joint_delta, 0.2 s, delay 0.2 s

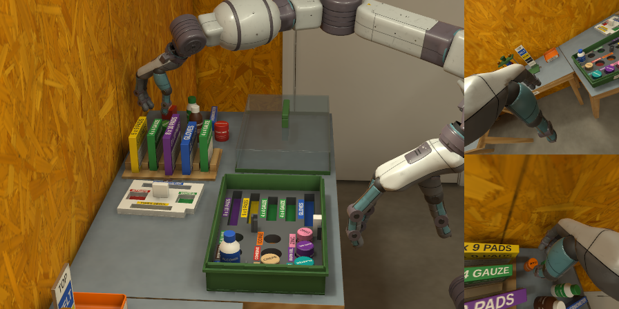R joints 141 43 -109 66 70 -68 65, 992 -451 119, 0 0 -100, 79 -61 -1, 42, tips 21 27 153, 30 89 154, 6 89 155. L joints 136 97 -69 124 90 -84 27, 544 500 273, 0 0 -100, -100 0 0, 119, tips 21 14 152, 30 -130 154, 6 -130 154. Torso joints 274. Base. Camera 847 1506 913, -3 -90 -44, -100 5 -2

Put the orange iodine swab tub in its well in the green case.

R477502503498485515514499t500500500m500500500 B500500500
